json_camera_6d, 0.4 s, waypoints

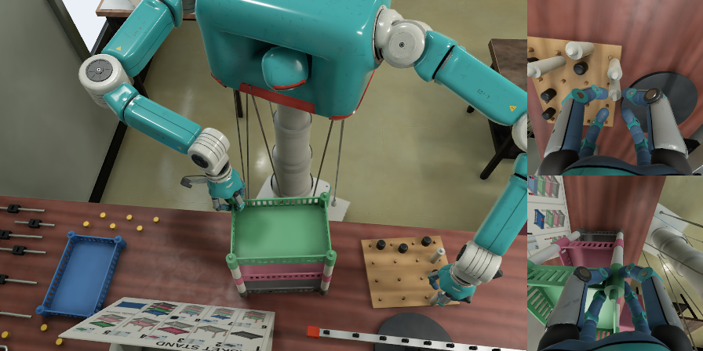R -78 70 1027, 18 59 79, 69 -65 33, 18, tips 0 -15 123, 15 0 122, 0 17 123, -16 0 123. L 463 296 1032, 5 54 84, 79 49 -37, 31, tips 0 22 123, 22 0 123, 0 -22 123, -22 0 123. Base. Camera 1168, -6 -53 -85
{"right": {"position": [-0.078, 0.070, 1.027], "rotation": [-0.703, -0.483, 0.522, 0.688, -0.648, 0.328], "gripper": 0.018, "thumb": [0.000, -0.015, 0.123], "index": [0.015, 0.000, 0.122], "middle": [0.000, 0.017, 0.123], "ring": [-0.016, 0.000, 0.123]}, "left": {"position": [0.463, 0.296, 1.032], "rotation": [0.613, -0.683, 0.398, 0.789, 0.494, -0.367], "gripper": 0.031, "thumb": [0.000, 0.022, 0.123], "index": [0.022, 0.000, 0.123], "middle": [0.000, -0.022, 0.123], "ring": [-0.022, 0.000, 0.123]}, "base": [0.000, 0.000, 0.000]}

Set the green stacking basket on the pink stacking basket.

{"right": {"position": [-0.078, 0.070, 1.028], "rotation": [-0.703, -0.483, 0.522, 0.688, -0.648, 0.327], "gripper": 0.027, "thumb": [0.000, -0.020, 0.123], "index": [0.020, 0.000, 0.123], "middle": [0.000, 0.022, 0.124], "ring": [-0.021, 0.000, 0.124]}, "left": {"position": [0.465, 0.312, 1.058], "rotation": [0.613, -0.683, 0.397, 0.789, 0.494, -0.367], "gripper": 0.031, "thumb": [0.000, 0.023, 0.123], "index": [0.022, 0.000, 0.123], "middle": [0.000, -0.022, 0.123], "ring": [-0.021, 0.000, 0.123]}, "base": [0.000, 0.000, 0.000]}
